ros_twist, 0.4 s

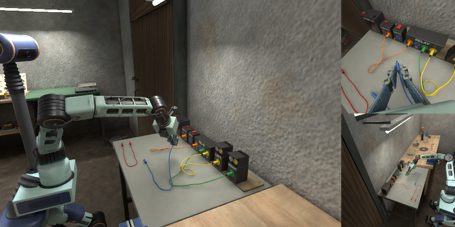R 584 -105 115, 40 44 -80, 73 -68 -1, 11. Base. Camera 249 -970 559, 33 89 -30, 93 -36 -3

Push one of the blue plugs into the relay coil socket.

twist: {linear: {x: 0.128, y: 0.007, z: -0.017}, angular: {x: -0.01, y: 0.01, z: -1.24}}
gripper: {position: 0.000}
cmd_vel: {linear: {x: 0.000, y: 0.000}, angular: {z: 0.000}}
